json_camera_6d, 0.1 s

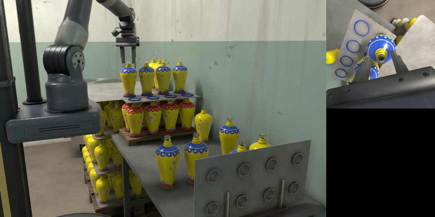R -177 -243 1441, 1 97 23, -94 -7 34, 48. Base. Camera 504, -1 -97 -23
{"arm": {"position": [-0.177, -0.243, 1.441], "rotation": [-0.349, 0.219, -0.911, -0.937, -0.073, 0.341], "gripper": 0.048}, "base": [0.000, 0.000, 0.000]}

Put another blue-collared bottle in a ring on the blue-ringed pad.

{"arm": {"position": [-0.161, -0.266, 1.424], "rotation": [-0.390, 0.215, -0.896, -0.921, -0.082, 0.381], "gripper": 0.048}, "base": [0.000, 0.000, 0.000]}
